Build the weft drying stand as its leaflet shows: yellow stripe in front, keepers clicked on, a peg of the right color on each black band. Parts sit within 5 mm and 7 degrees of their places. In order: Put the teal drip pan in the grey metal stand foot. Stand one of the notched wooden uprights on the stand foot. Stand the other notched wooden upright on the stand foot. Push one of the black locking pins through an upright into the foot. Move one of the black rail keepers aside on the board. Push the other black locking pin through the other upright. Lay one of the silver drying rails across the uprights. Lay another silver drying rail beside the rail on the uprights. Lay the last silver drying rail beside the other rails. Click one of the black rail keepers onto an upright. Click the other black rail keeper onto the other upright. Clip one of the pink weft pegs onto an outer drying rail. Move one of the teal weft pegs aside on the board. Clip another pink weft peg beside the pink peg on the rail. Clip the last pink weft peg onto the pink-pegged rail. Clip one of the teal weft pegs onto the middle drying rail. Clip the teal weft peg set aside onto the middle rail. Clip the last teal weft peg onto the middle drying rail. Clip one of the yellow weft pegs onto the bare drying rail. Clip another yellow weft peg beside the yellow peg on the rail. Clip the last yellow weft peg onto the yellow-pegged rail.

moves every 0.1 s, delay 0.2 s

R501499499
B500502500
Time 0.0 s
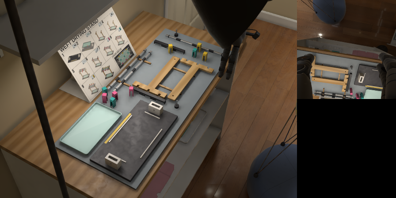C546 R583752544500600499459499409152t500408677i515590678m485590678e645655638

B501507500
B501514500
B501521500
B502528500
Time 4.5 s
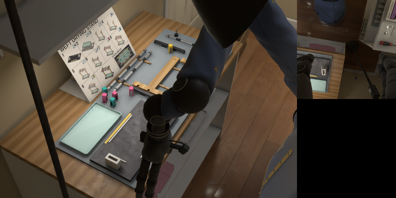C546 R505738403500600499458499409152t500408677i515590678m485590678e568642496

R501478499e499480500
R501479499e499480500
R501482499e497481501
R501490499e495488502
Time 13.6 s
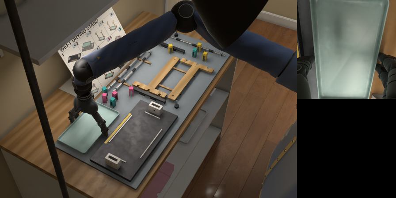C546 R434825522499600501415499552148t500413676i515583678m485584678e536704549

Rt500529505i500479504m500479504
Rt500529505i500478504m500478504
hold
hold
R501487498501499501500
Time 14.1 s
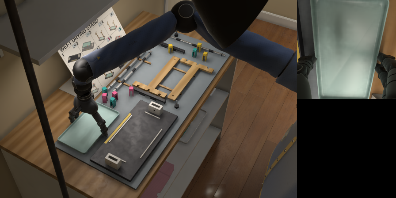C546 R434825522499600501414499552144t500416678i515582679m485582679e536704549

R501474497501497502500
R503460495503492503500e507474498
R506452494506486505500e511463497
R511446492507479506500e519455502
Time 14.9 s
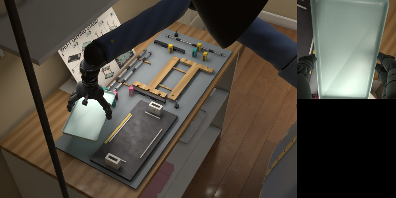C546 R440794519484598510402483513144t500416678i515582679m485582679e549677552

R519467494508473501500e521470501
R519472494508472500500e520473500
R519476494508472499500e519476500
R519478495508472498500e518477499
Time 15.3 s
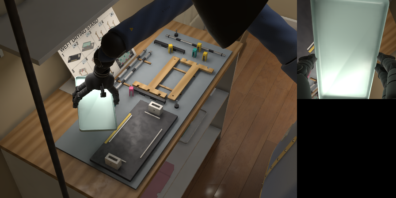C546 R446782517477596513405480475144t500416678i515582679m485582679e557665553

R519482495508473498500e516480498
R518486494508473497500e514482498
R518488494508473496500e513484497
R518491495508473496500e512486497
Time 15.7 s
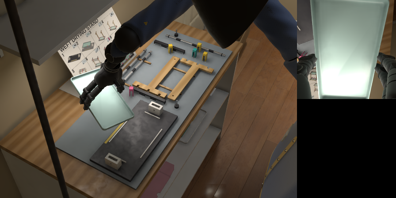C546 R455773515473595514427489433144t500416678i515582679m485582679e568652552

R519495494507473495500e509495505
R519498494507472494500e505503511
R518501495507472494500
R517505494506473494500
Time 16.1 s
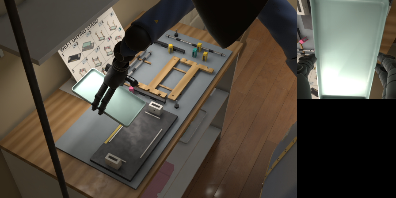C546 R463771513473595514460502408144t500416678i515582679m485582679e573648554

R517507493506473493500
R518510493505472492500
R518513494504472492500e497511509
R518518495504473492500e494515512
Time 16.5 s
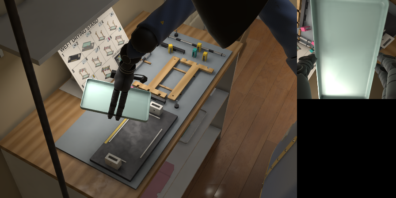C546 R469774511476596513495512401144t500416678i515582679m485582679e574647554

R518522495503473491500e492512506
R517525494502473490500e490511503
R517530493500473490500e486525512
R517536494499473489500e484530514
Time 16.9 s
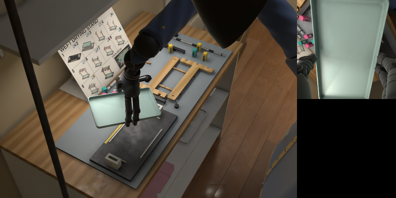C546 R478784509485599509542514410144t500416678i515582679m485582679e572651557

R517540496498474489500e482527507
R515543495497476489500e478533507
R512543494496478489500e476540509
R507537496497483491500e478535504
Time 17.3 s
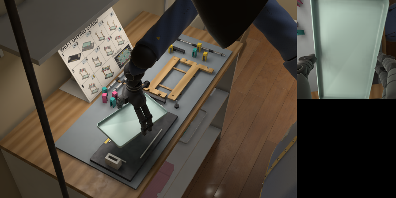C546 R484799507497600504572505430144t500416678i515582679m485582679e567659560

R502526497498489494500e483522497
R501513497499495497500
hold
R501498499500500500500
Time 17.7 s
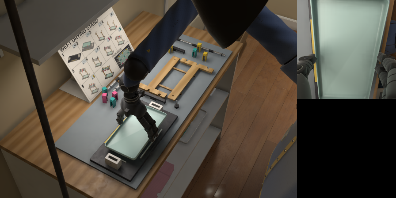C546 R487814506509600500585492448144t500416678i515582679m485582679e558673561

Rt500527504i500477504m500477504
hold
hold
hold
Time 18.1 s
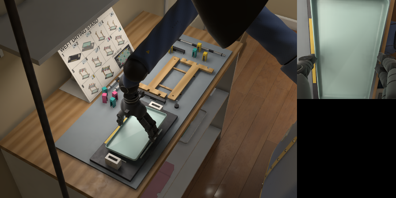C546 R487814506509600500585492448144t500415677i515582679m485582679e558673561

R500503499t500526505i500480504m500479504
R499507500500501501500
R499509500t500525505m500480504
R499507499
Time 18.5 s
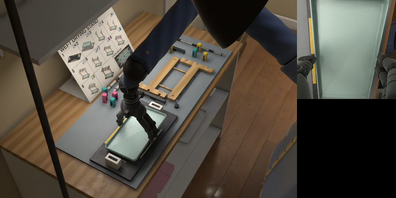C546 R486816506508600499585493448144t500415677i515582679m485582679e557674561

R497503497i500481504m500481504
R495500497
R497500498500500501500
R499501498500500503500
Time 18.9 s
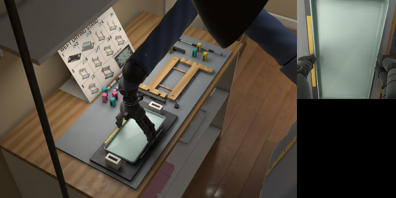C546 R485818506508600499585493448144t500415677i515582679m485582679e556676561

R500502498500500504500
R501502498500500504500
R501503498500500504500
R502503498500500504500
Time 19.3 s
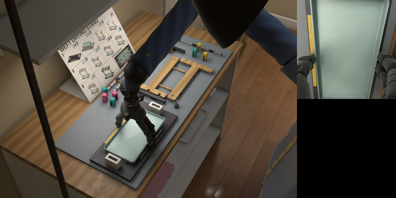C546 R485820506504600499585496448144t500415677i515582679m485582679e557677563

R501502498
hold
hold
R500499499
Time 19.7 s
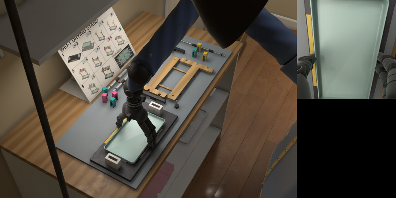C546 R485821506500600499585499448144t500415677i515582679m485582679e558677565

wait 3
R501498499
hold
hold
R500499499
Rt500523505
Rt500511502i500491502m500491502
Rt500499500i500501500m500501500
Rt500498500i500502500m500502500
Rt500497500i500502500m500502500
Rt500497501i500503501m500503501
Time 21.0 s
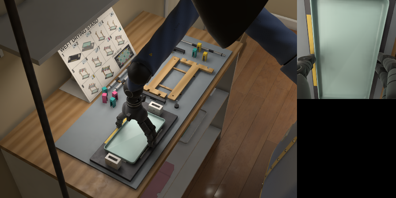C546 R485820506500600499585499448146t500415677i515583679m485583679e558677565

Rt500495500i500504500m500504500
Ri500504500m500504500
hold
hold
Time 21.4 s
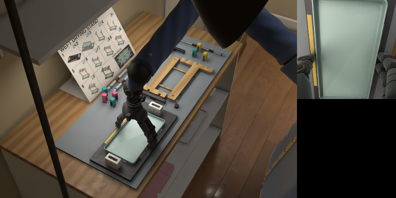C546 R485820506500600499585499448152t500410677i515588679m485588679e558677565

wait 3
R501499499
hold
hold
R501497499t500501500
R501488499t500510500i500491500m500491500
R500479499500501500500t500512500i500488500m500488500
R502479503500508500500t500510499i500490499m500490499
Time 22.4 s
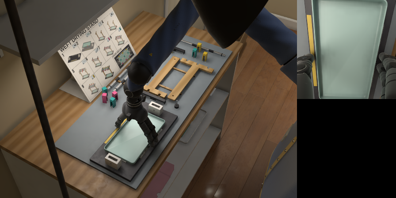C546 R485820506500600499585499448152t500409677i515590679m485590679e559676565

R504483510500517500500t500508499i500491499m500491499
R508485523500524500500t500507499i500490499m500490499e518499519
R512485534500528500500t500506500i500489500m500489500
R514485539501530500500t500506500i500488500m500488500
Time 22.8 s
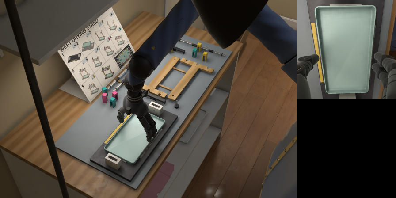C546 R486813508500600499578499438133t500421677i515577678m485577678e563674568

R514487539501530500500t500507500i500488500m500488500
R513489537501530500500t500508500i500488500m500488500e525504525
R513491537500530499500t500508500i500488500m500488500e525504523
R513492537500530499500t500508500i500488500m500488500e525506523
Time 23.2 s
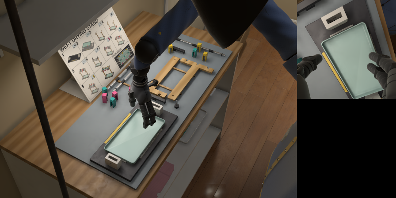C546 R492807524499600499545500411110t500430677i515562678m485562678e575674580

R514493537501530500500t500509500i500488500m500488500e525508523
R514495536501530500500t500509500i500488500m500488500e523509521
R513496537501530499500t500510500i500495500m500495500e523509520
R512497536501530499500t500509500i500495500m500495500e522510519
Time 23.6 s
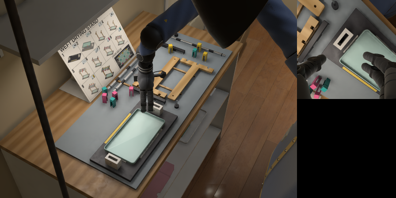C546 R498804542499600499497499400083t500441677i515546678m485546678e589677592

R513497536501530500500t500511500i500496500m500496500e523511519
R513499536501530500500t500512500e523511518
R514500536500530500500t500506499i500494499m500494499e522512517
R513500535500530500500t500502500i500499500m500499500e521512516
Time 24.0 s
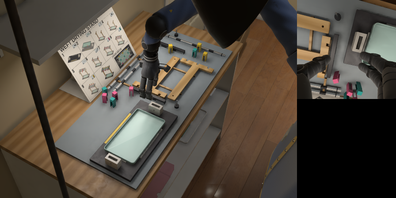C546 R503803559499600499453499412064t500453677i515540678m485540678e600680600

R513501536501530500500t500505499i500496499m500496499
R513502536501530500500t500502500i500502500m500502500
R513503536501530500500
R513504536501530500500e519513512
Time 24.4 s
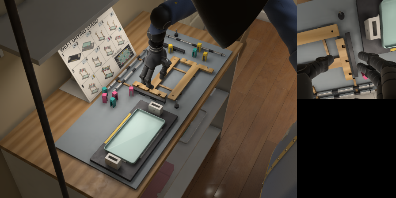C546 R509804575499600499419499441054t500460676i515536677m485536677e610685607

R513506537501530500500e518513511
R513506537501530500500e517514511
R513508538500530500500e517516511
R514510538500530500500e516516510
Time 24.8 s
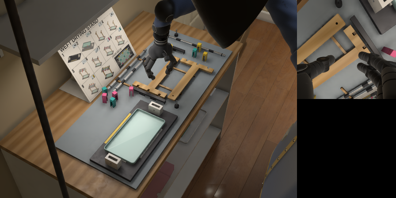C546 R514807589499600500403499476056t500460676i515538678m485538678e616689610

R514512539501530500500
R513513535501529500500
R511514529501526500500
R507511519501520500500
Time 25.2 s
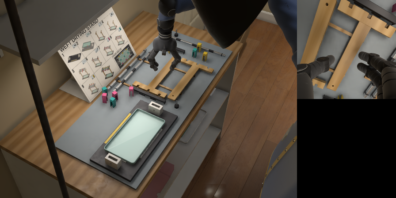C546 R520811606499600500402499521056t500460676i515538678m485538678e624695615

R504508509501514500500e501506502
R502503502501507500500e499503501
hold
hold
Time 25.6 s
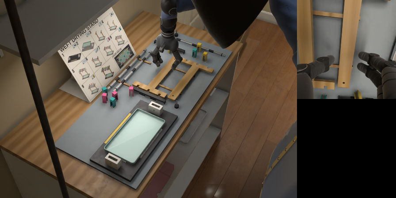C546 R523817615499600500413500550056t500460676i515538678m485538678e628700617

hold
R500508499
R499516499500501501500
R500518499
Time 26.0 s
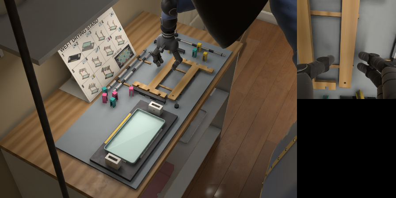C546 R523817615499600500414499551056t500460676i515538678m485538678e628701617

R500513499
R500505498
R501500498
hold
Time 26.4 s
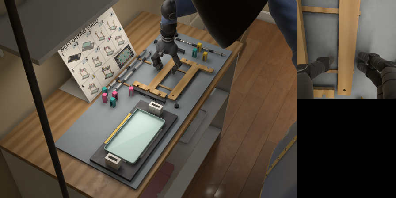C546 R523825615499600500415499552056t500460676i515538678m485538678e627705618

hold
R500499499t500504500i500497500m500497500
Rt500511500i500489500m500489500
hold
Rt500503500i500499500m500499500
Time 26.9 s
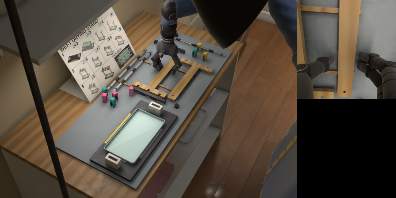C546 R523825615499600500415499552054t500461676i515537678m485537678e627705618

Rt500510498i500494499m500494499
Rt500519494i500486496m500486496
Rt500526490i500480494m500480494
Rt500523492
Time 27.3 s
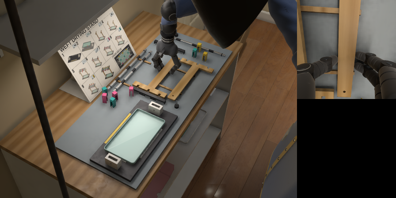C546 R523825615499600500415499552037t500470676i515529677m485529677e627705618

Rt500523492i500482495m500482495
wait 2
R500488498e499494498
R499479496499500501500
R495472486495500503500
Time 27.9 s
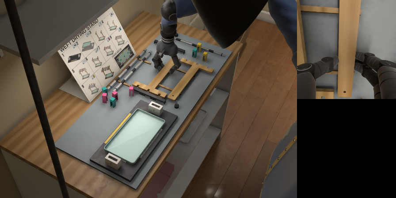C546 R523825615499600500415499552034t500471676i515528677m485528677e627705618

R491471474490500505500
R485471461488500507500
R481472451487500508500e507503502
R479473446486500508500e505504502
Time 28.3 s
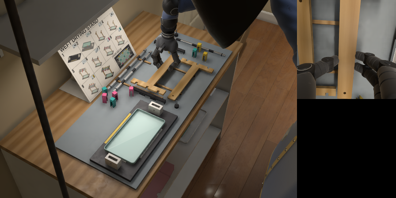C546 R520814608493599491415499552034t500472676i515528678m485528677e631702618

R477473444485499508500e504507503
R478475444484499509500e505512504
R479477443484500509500e507515505
R479479443484500509500e505518505
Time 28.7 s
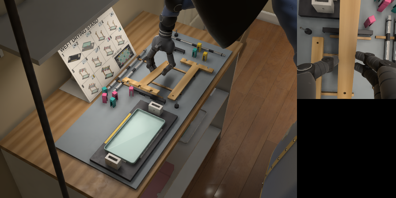C546 R511804588484596475414499552034t500472676i515528678m485528677e633703619

R478479443483499510500e503521505
R477481442483499511500e503521505
R478483442483499511500e501524505
R479485441483499511500e498527504
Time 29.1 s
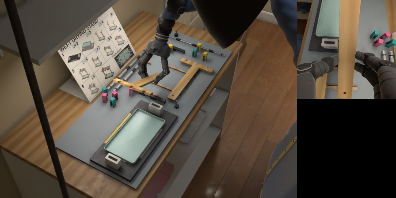C546 R501795564473585456414499551034t500472676i515528678m485528677e633708620

R478486442483500511500e495529503
R478488442483500511500e493531503
R479489442483499511500e491532503
R479492440483499512500e486535501
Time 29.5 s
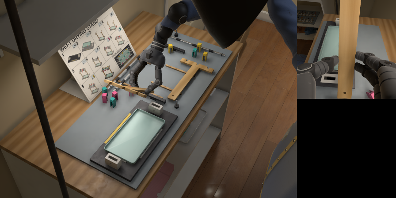C546 R491789540462569438414498551034t500472676i515528678m485528677e631716621

R478493440482499512500e481539498
R478495439482500512500e478540497
R478497438482500511500e472543493
R478496438483500511500e467543490
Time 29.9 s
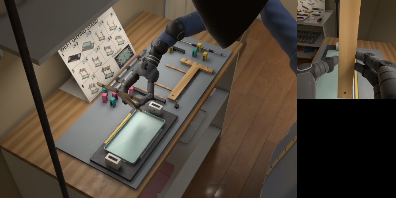C546 R480785512454544423413496549034t500472676i515528678m485528677e620732620

R479500438483501510500e466548487
R480503441484502508500e466551484
R482503447485502507500e468549482
R487505460486502505500e476543484
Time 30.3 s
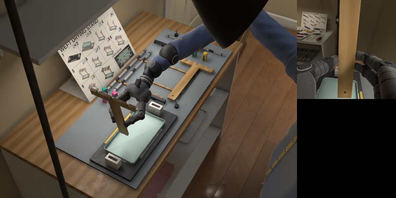C546 R471783490450522416413496550034t500472676i515528678m485528677e609744617

R492505474488502504500
R497502487493502503500
hold
hold
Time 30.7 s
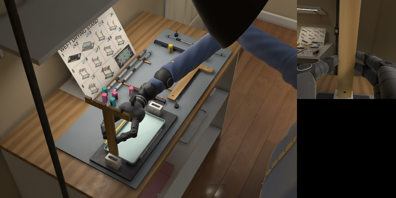C546 R465785472448501415415499552034t500472676i515528678m485528677e597762610

hold
Rt500522492i500481493m500481494
hold
R500500499
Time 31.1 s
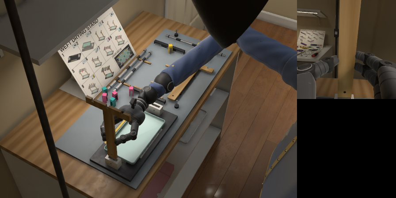C546 R465785472447500415415499553034t500472676i515528678m485528677e597763610

R500501498
R500503498499500499500
R500504498
R499505499
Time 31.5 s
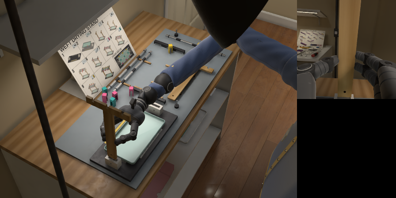C546 R465786472447500415415499553034t500472676i515528677m485528677e597763609

R500505499
R501505498
R501499499
hold
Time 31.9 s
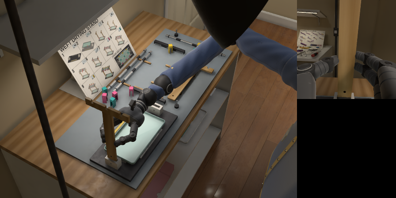C546 R464788472447499415415500553034t500472676i515528677m485528677e597765609

R500499498
hold
hold
R501499499
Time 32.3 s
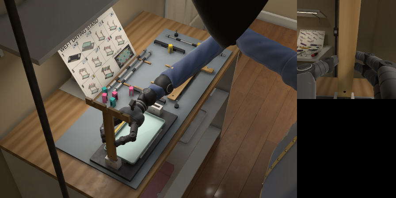C546 R464787472447499415415500553034t500472676i515528677m485528677e597765609

hold
R501498498
R500495498
R500494498
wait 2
